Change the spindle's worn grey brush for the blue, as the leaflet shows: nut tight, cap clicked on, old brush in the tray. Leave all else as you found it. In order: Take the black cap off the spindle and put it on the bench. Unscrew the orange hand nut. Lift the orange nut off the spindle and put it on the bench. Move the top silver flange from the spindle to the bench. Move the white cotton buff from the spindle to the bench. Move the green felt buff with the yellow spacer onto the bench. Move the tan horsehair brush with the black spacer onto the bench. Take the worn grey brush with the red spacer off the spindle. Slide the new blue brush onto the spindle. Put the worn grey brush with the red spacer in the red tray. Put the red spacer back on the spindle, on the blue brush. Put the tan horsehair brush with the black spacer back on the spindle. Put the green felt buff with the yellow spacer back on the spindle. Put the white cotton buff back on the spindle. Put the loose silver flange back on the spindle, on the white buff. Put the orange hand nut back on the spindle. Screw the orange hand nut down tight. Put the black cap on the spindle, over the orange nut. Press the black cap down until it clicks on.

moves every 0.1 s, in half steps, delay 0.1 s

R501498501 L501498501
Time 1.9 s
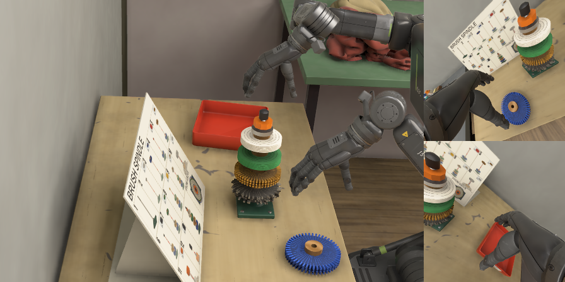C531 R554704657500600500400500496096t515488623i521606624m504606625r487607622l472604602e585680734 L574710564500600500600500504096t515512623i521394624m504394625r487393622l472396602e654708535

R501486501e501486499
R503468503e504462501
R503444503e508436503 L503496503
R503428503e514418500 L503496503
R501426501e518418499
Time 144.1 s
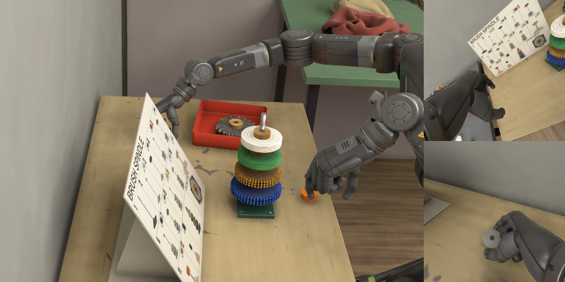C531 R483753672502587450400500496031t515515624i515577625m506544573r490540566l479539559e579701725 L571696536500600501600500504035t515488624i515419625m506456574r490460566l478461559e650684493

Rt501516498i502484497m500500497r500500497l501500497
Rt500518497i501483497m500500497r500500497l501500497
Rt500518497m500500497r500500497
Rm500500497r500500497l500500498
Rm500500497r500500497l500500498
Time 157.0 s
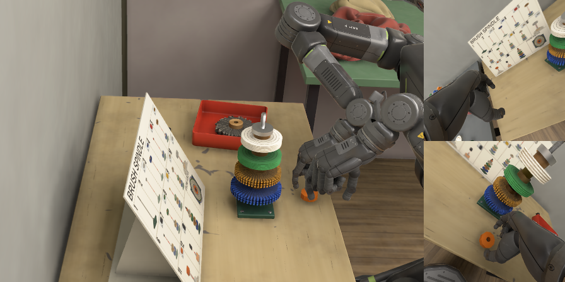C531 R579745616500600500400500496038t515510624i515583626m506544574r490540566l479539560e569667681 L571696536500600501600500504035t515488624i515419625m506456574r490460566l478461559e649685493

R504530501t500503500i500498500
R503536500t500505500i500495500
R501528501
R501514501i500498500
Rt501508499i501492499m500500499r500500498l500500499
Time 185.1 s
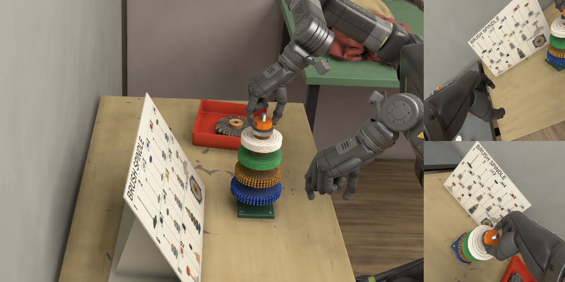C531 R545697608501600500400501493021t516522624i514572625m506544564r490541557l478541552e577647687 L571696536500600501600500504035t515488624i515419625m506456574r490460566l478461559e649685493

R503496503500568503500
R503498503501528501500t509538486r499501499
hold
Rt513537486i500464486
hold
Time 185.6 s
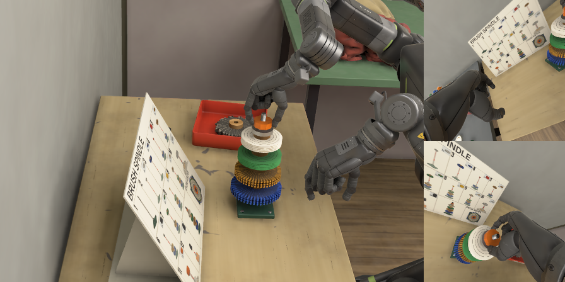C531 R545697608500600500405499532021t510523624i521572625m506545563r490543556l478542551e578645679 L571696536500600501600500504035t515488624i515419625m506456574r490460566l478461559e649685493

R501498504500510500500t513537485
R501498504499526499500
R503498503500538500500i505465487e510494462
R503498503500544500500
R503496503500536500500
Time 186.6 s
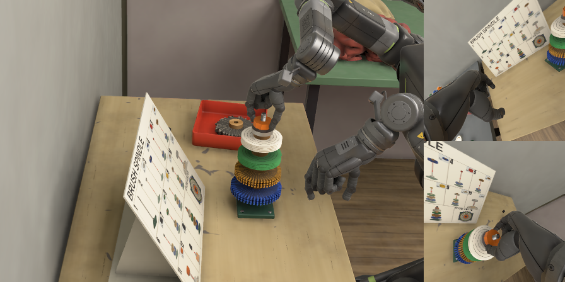C531 R544697608500600500419500558022t516522624i514573625m506545563r490543556l478542551e579645671 L571696536500600501600500504035t515488624i515419625m506456574r490460566l478461559e649685493

R504496504t504520495i503481495
Rt501500500i500499500
Rt500499500i500501500
R503494503t500499500i499501500
Rt500499500i499501500
R501492501t500498500i500502500
R501476501t500491500i501508500m500499504r500500503l501498502
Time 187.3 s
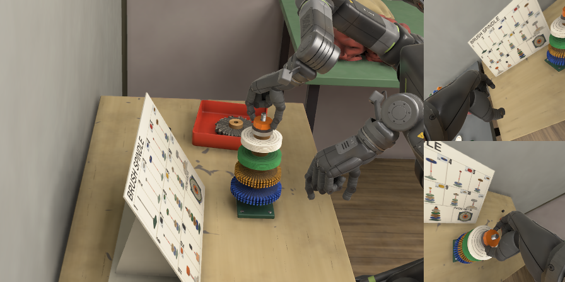C531 R545696608500600500419500559026t515519624i514576625m506545563r490543556l478542551e580645671 L571696536500600501600500504035t515488624i515419625m506456574r490460566l478461559e649685493

R503456503t500492500i501508500m500498507r500499504l501498503
R503436503500498500500t500495500i501504500m500498507r500498507l501498506
R501426504500494500500t500499500i501499500m500500506
R496442510500492500500t500501500i500498500m500501504r500500503
R487470521500492500500m500501503r500500502l500500502
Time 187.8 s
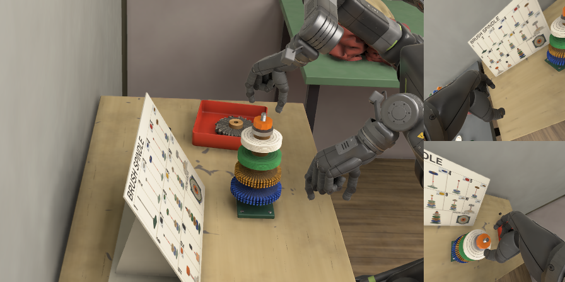C531 R544682608500600500417500556035t515512624i515581625m506543572r490541563l479539557e583639672 L572696536500600501600500504035t515488624i515419625m506456574r490460566l478461559e649685493

R475508540500490500500r500500502l500500502e497494540
R460532559500486500500t500503500i500497500r500499503e494496562
R452548574499484501500t500505500i500495500e487508575
R448556581499482501500i500495500r500500501
R446558582500482500500t499504500i500495500
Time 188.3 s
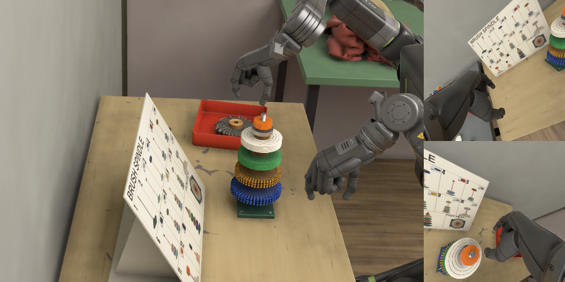C531 R534690623500600500411500546029t515516624i515577625m506544574r490540566l478539559e580641688 L571696536500600501600500504035t515488624i515419625m506456574r490460566l478461559e649685493

R445558583500482500500t499504500i500496500
R445558581500482500500t500504500i500497500
R446558582500482500500t501509499i501490499m500500499r500500499
R446556582500482500500t500501500i500499500m500500501r501500500
R445558583500482500500t500499500m500500501r501500500
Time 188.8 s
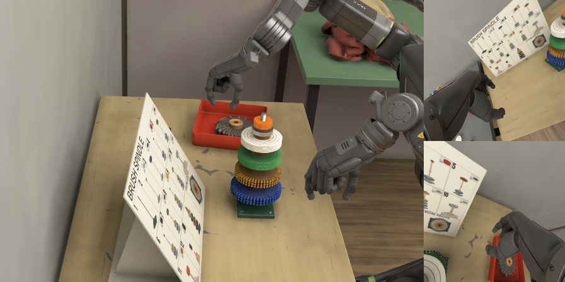C531 R519706643501600500405500531017t515524624i516569625m506544573r490540566l478539559e578651708 L571696536500600501600500504035t515488624i515419625m506456574r490460566l478461559e649685493

R443558582499482501500r500500501
R443556582499484501500r499500500
R445556583499484501500
R446556582501482501500
R445558583501482501500e507540538
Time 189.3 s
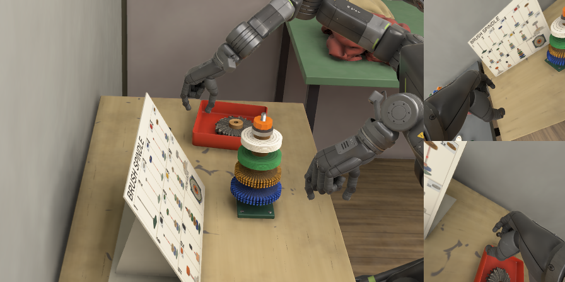C531 R505721664501600500401500515022t515521624i515572626m506544575r490540566l479539559e579663722 L571696536500600501600500504035t515488624i515419625m506456574r490460566l478461559e650685493

R443558582499482501500e507538533
R443558582499482501500e504544527
R446558582499484501500
R452558574500484500500
R460554559499486501500
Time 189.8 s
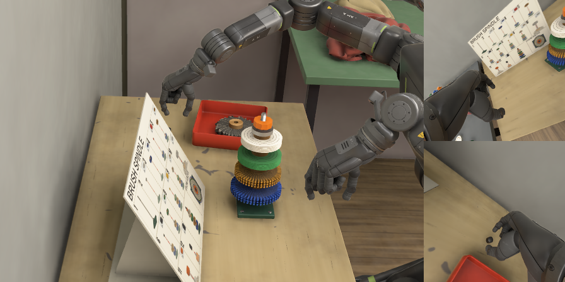C531 R491737684501600500400501500022t515521624i515572626m506544575r490540566l478539559e580674728 L571696536500600501600500504035t515488624i515419625m506456574r490460566l478461559e650684493

R476548538500492503500
R490540518
R497524506
R501508501500500500500
hold
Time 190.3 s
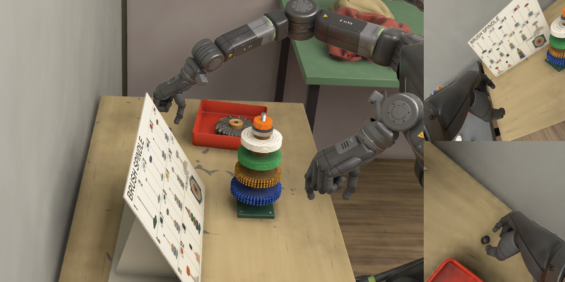C531 R487745689500600500400500496022t515521624i515572626m506544575r490540566l478539559e579680728 L571696536500600501600500504035t515488624i515419625m506456574r490460566l478461559e650684493

hold
hold
R501514499
R504530496t500503500i500497500
R504534496t500505500i500495500
R503526497t500502500i500497500
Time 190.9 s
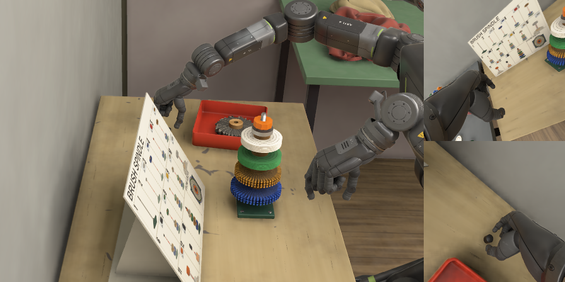C531 R487750689500600500400500496018t515524624i515570626m506544574r490540566l478539559e579682728 L571696536500600501600500504035t515488624i515419625m506456574r490460566l478461559e650684493

R503514500t500505499i500495499m500500499r500500499
R501504501t500501500i500498500m500500499r501500500
Rt500503499i500496499
Rt501507499i501492498m500500497r500500497l500500498
Rt500503500i500496500m500500501r499500500l501500500
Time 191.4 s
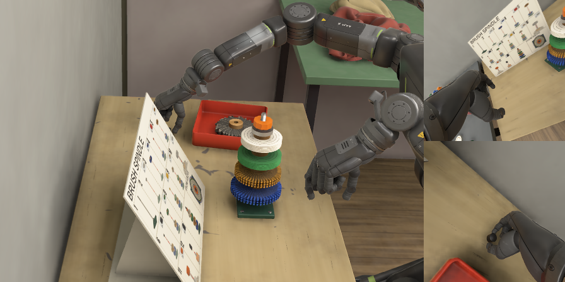C531 R487752689500600500400500496010t515529623i516564624m506544573r490540565l478539559e578683727 L571696536500600501600500504035t515488624i515419625m506456574r490460566l478461559e650684493

Rt500503501i500496501l500500501
Rt500501500i500499500m500500502r500500501l500500501
Rt500507498i501493497m500500497r500501498l500500498
Rt501512496i502490496r500500497
Rm500500497r500500497l501501497
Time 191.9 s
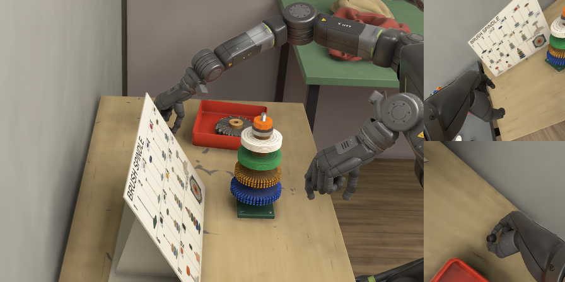C531 R487752689500600500400500496008t515530624i516562624m506544572r490541564l478539558e578683727 L571696536500600501600500504035t515488624i515419625m506456574r490460566l478461559e650684493

Rt501513497i501489497m500500497r500500497
Rt501512497m500500497r500500497l501501498
Rm500500497r500500497l500500498
Ri502488496m500500497l500500498
Rm500500497r500501497l500500498
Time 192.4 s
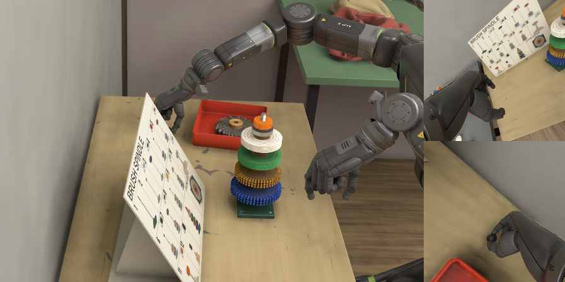C531 R487752689500600500400500496007t516531624i515562625m506544567r490540560l479540554e578683727 L571696536500600501600500504035t515488624i515419625m506456574r490460566l478461559e650684493

R503488500
R504468499m500500497r500501498l500501498
R513448487
R527436467
R540432449m500501499r500501499l500501499
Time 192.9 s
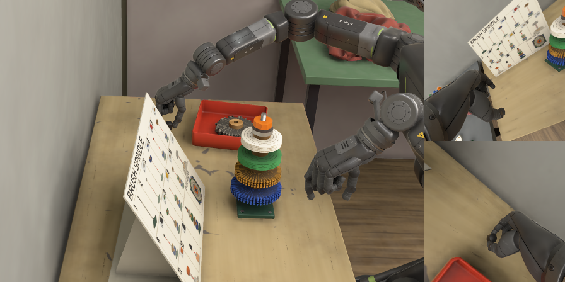C531 R490744685500600500400500496007t516531624i516562625m506544563r490541557l478541552e579679729 L571696536500600501600500504035t515488624i515419625m506456574r490460566l478461559e650684493

R547428436e506450497
R551426432
R552424431
R551424432
R551424432
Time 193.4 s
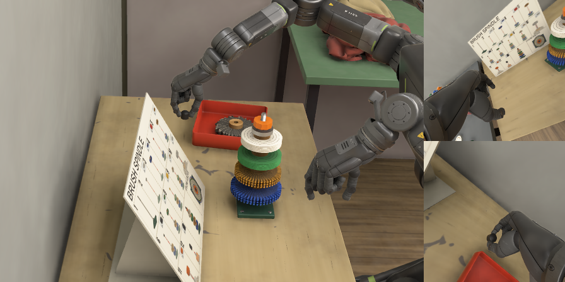C531 R502725668500600500400500497007t516531624i516562625m506545563r490542556l478542551e581667727 L571696536500600501600500504035t515488624i515419625m506456574r490460566l478461559e650685493

R551426432
R552424431
R551426432
R551426432
R551424432
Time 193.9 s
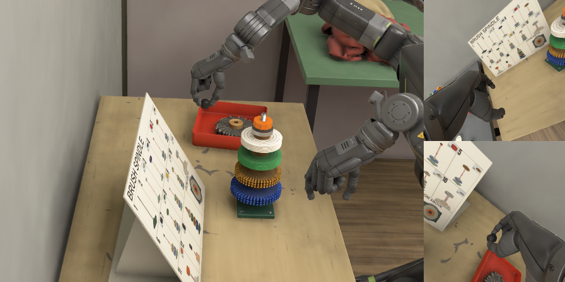C531 R515707650500600500400500497007t516531624i516562625m506545563r490542556l478542551e581656720 L571696536500600501600500504035t515488624i515419625m506456574r490460566l478461559e650685493

R551424432e504448453
R554426432
R554426432
R555434428
R558444422
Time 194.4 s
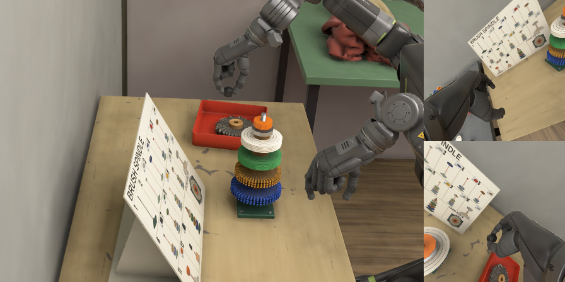C531 R528689632500600500400500497007t516531624i516562625m506545563r490542556l478542551e582644707 L571696536500600501600500504035t515488624i515419625m506456574r490460566l478461559e650685493

R561462417
R565478415
R559490421
R550498436
R535506456
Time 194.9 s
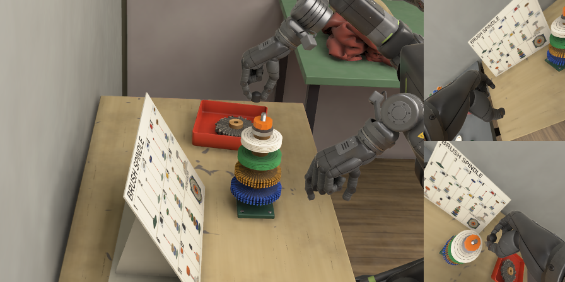C531 R542684611500600500400500497007t516531624i516562625m506545563r490542556l478542551e583637691 L571696536500600501600500504035t515488624i515419625m506456574r490460566l478461559e649685493

R521518476
R511520492
hold
R501500501
hold
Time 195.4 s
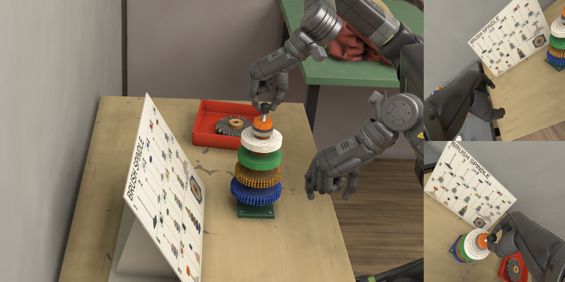C531 R545687608500600500400500497007t516531624i516562625m506545563r490542556l478542551e582638688 L571696536500600501600500504035t515488624i515419625m506456574r490460566l478461559e649685493

hold
hold
R503502503
R503506503
R501508504
R501508504e503496497
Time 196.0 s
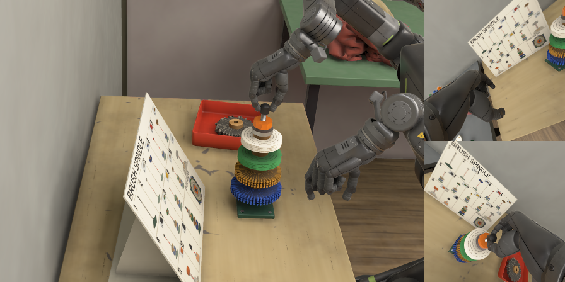C531 R545688608500600500400500496007t516531624i516562625m506545563r490542556l478542551e582638688 L571696536500600501600500504035t515488624i515419625m506456574r490460566l478461559e649685493

R503508503e503496497
R503506503
R501506501
R501506501
R501504501
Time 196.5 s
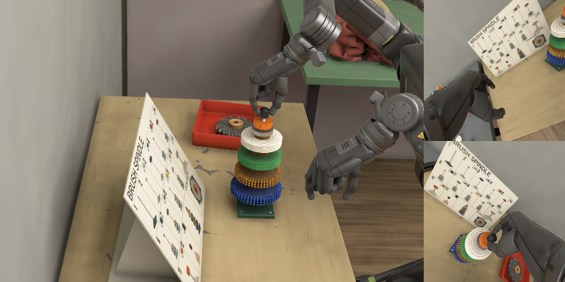C531 R545690608500600500400500497007t516531624i516562625m506545563r490542556l478542551e582638688 L571696536500600501600500504035t515488624i515419625m506456574r490460566l478461559e649685493

hold
hold
R503498503
hold
Rt500506498i501494498
